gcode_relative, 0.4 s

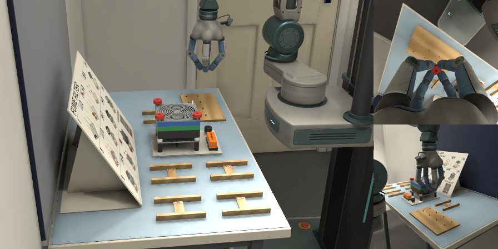R 356 -138 156, 1 -1 -100, 18 98 -1, 18, tips 0 -18 156, 19 0 157, 0 19 157, -18 0 157. Base. Camera 564 1417 696, -8 -90 -44, -100 9 1

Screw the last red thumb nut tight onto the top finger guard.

G91 G1 X24.4 Y77.7 Z28.5 A0.0 B0.1 C44.2 S3.4
